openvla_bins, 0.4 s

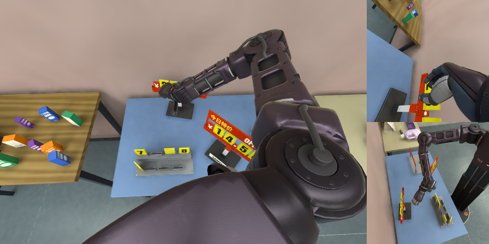R -69 -112 726, 9 14 99, -87 -48 15, 25, tips 12 21 105, 17 58 105, 3 58 105, -10 58 102, -24 61 92. Base. Camera 853, 0 -48 -88

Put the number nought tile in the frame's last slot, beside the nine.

124 147 124 130 102 77 79 128 128 128 128 128 128 128 128 128 128 128 128 128 128 128 128 128 128
